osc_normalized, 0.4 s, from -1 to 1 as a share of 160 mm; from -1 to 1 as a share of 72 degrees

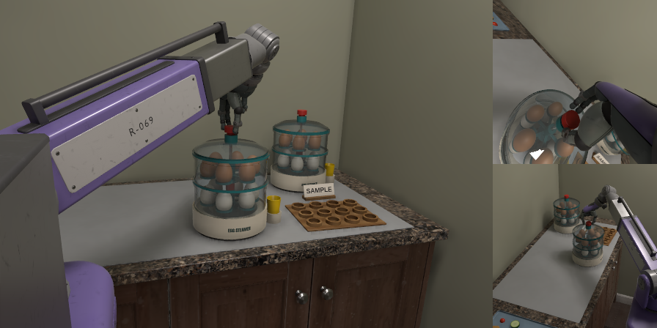R 519 -407 273, 0 0 -100, 98 20 0, 38, tips 15 21 122, 24 73 123, 6 73 123, -8 30 74, -18 31 66. Base. Camera -388 -168 440, 92 -29 -27, -29 -96 3

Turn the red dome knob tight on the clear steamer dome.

[-0.001, 0.003, -0.003, 0.005, 0.003, -0.048, 0.29, 0.000, 0.000, 0.000, 0.000, -0.016, 0.000, 0.000, -0.031, 0.000, -0.007, 0.005, 0.028, -0.001, 0.005, 0.027, 0.000, 0.000, 0.000]
